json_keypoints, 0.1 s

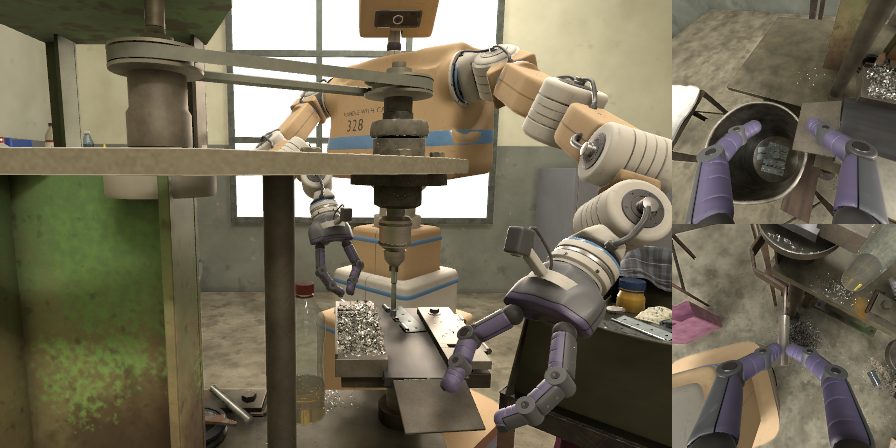R 361 147 120, 13 47 -87, 95 -30 -2, 4, tips 0 -10 146, 0 10 146. L 582 529 147, 72 -26 -64, -39 -92 -6, 53, tips 0 35 146, 0 -35 147. Camera 923 686 348, -70 -70 -13, -71 71 0
{"right": {"points": [346.2, 90.3, 224.3, 350.1, 150.7, 120.0, 372.7, 143.7, 119.5], "thumb": [0.0, -10.5, 146.0], "index": [0.0, 9.9, 146.3]}, "left": {"points": [495.4, 560.4, 223.3, 567.9, 495.3, 144.4, 596.2, 562.3, 148.8], "thumb": [0.0, 34.5, 146.0], "index": [0.0, -34.9, 146.7]}}

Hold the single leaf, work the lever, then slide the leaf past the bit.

{"right": {"points": [345.8, 91.5, 223.1, 349.5, 152.0, 118.9, 372.7, 144.8, 118.3], "thumb": [0.0, -10.9, 146.1], "index": [0.0, 10.2, 146.4]}, "left": {"points": [481.1, 546.4, 238.3, 549.1, 475.9, 159.7, 581.6, 542.1, 163.2], "thumb": [0.0, 34.7, 146.2], "index": [0.0, -35.2, 146.7]}}
